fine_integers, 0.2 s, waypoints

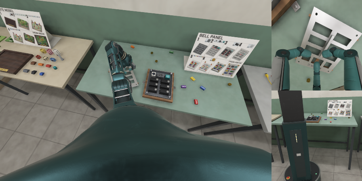R 615 4 936, 0 0 -100, -10 99 0, 33, tips 0 -25 136, 21 12 136, -22 12 136. Base. Head -7 62. Camera 94 -9 1571, 47 -5 -88, -12 -99 0
61545,439,93612,1577,-31357,24,3331,0,-2524,13635,2139,1235,13597,-2159,1246,13641,0,0,0,-1171,10827

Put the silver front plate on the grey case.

61300,4297,93002,2671,-31282,25,3342,0,-2517,13626,2138,1292,13611,-2166,1243,13641,-4,0,-1,-1170,10827
